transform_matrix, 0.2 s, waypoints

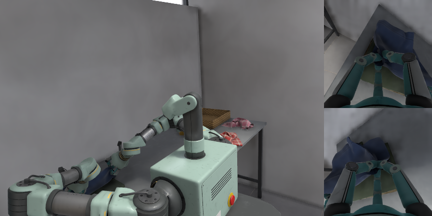R 624 -116 899, 76 -1 -65, -57 -49 -66, 1, tips 0 -10 142, 1 -1 145, -14 5 144. L 628 126 900, 75 -1 -66, 56 -51 65, 9, tips 0 19 144, -1 3 143, -14 -7 143. Base. Camera -343 607 1492, 61 -76 -24, -79 -61 -8
right matrix: 0.310 -0.572 0.759 0.624 -0.874 -0.486 -0.010 -0.116 0.375 -0.661 -0.650 0.899; gripper: 0.001; thumb: 0.000 -0.010 0.142; index: 0.001 -0.001 0.145; middle: -0.014 0.005 0.144
left matrix: 0.339 0.563 0.754 0.628 0.862 -0.506 -0.009 0.126 0.376 0.653 -0.657 0.900; gripper: 0.009; thumb: 0.000 0.019 0.144; index: -0.001 0.003 0.143; middle: -0.014 -0.007 0.143
base: 0.000 0.000 0.000

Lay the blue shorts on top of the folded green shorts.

right matrix: 0.317 -0.586 0.746 0.611 -0.873 -0.487 -0.011 -0.116 0.370 -0.648 -0.666 0.886; gripper: 0.035; thumb: 0.000 0.014 0.126; index: -0.033 -0.019 0.107; middle: 0.022 -0.013 0.114
left matrix: 0.346 0.577 0.740 0.615 0.863 -0.505 -0.010 0.126 0.368 0.642 -0.672 0.886; gripper: 0.028; thumb: 0.000 -0.008 0.127; index: -0.033 0.019 0.107; middle: 0.019 0.011 0.115
